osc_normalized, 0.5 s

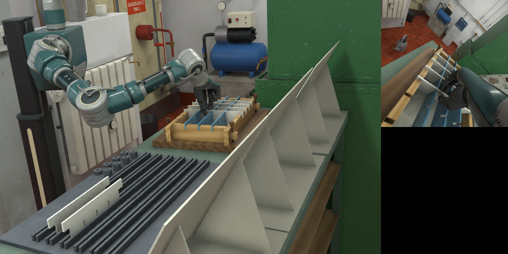R 601 -161 82, 6 4 -100, 28 96 6, 11, tips 14 34 124, 24 60 126, 6 60 125, -10 39 64, -21 39 58. Base. Camera 719 -1637 551, -11 94 -34, 99 9 -7

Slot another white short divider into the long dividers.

[-0.199, -0.433, 0.277, 0.005, 0.014, -0.335, 0.76, 0.000, 0.000, 0.000, 0.000, 0.000, 0.000, 0.000, 0.000, 0.000, 0.001, 0.002, 0.007, -0.004, 0.006, -0.001, 0.000, 0.000, 0.000]
